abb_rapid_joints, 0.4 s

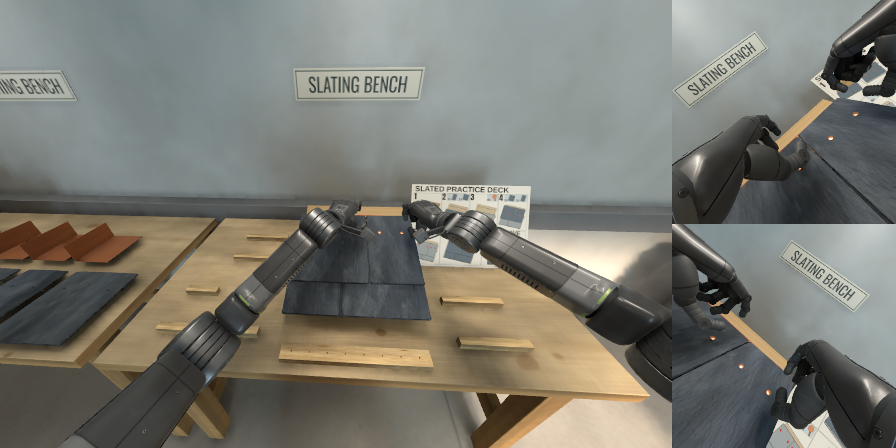R joints 80 43 -74 83 41 -30 40, 709 -181 993, 53 19 -83, 78 28 56, 11, tips 17 29 106, 18 65 108, 7 44 74, -10 40 66, -21 39 59. L joints 63 7 -43 76 13 -51 29, 709 -18 993, 53 -19 -82, -78 28 -57, 15, tips 51 -47 108, 17 -101 118, 5 -54 108, -10 -41 89, -21 -38 70. Torso joints 255. Base. Head 3 28. Camera 123 3 1365, 84 5 -54, 5 -100 -1
T_ROB_R: MoveAbsJ [79.9,42.8,-73.8,83.2,40.9,-30.0,40.0], vmax, fine, tool0;
T_ROB_R: g_MoveTo 10.9;
T_ROB_R: Set_thumb [17.5,28.6,106.1];
T_ROB_R: Set_index [17.7,65.0,107.9];
T_ROB_R: Set_middle [6.6,43.9,74.1];
T_ROB_R: Set_ring [-9.8,40.0,65.8];
T_ROB_R: Set_little [-21.3,39.1,59.2];
T_ROB_L: MoveAbsJ [63.3,6.8,-43.5,75.7,13.4,-50.6,29.4], vmax, fine, tool0;
T_ROB_L: g_MoveTo 15.1;
T_ROB_L: Set_thumb [50.6,-47.5,107.7];
T_ROB_L: Set_index [16.8,-101.0,118.0];
T_ROB_L: Set_middle [4.5,-54.0,108.4];
T_ROB_L: Set_ring [-10.1,-40.8,88.6];
T_ROB_L: Set_little [-21.5,-37.7,69.6];
Set_torso [254.8];
Set_base [0.0,0.0,0.0];
Set_head [3.0,28.1];

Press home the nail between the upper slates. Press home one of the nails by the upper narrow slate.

T_ROB_R: g_MoveTo 10.8;
T_ROB_R: Set_thumb [17.4,28.8,106.0];
T_ROB_R: Set_index [17.0,65.4,107.8];
T_ROB_R: Set_middle [6.6,43.9,74.2];
T_ROB_R: Set_ring [-9.9,39.9,65.7];
T_ROB_R: Set_little [-21.1,39.1,59.3];
T_ROB_L: g_MoveTo 27.2;
T_ROB_L: Set_thumb [61.1,-102.0,72.7];
T_ROB_L: Set_index [26.1,-140.7,99.7];
T_ROB_L: Set_middle [4.6,-147.7,108.0];
T_ROB_L: Set_ring [-17.1,-141.2,101.1];
T_ROB_L: Set_little [-42.8,-118.7,88.5];
Set_base [0.0,-0.1,0.0];
Set_head [3.1,28.2];
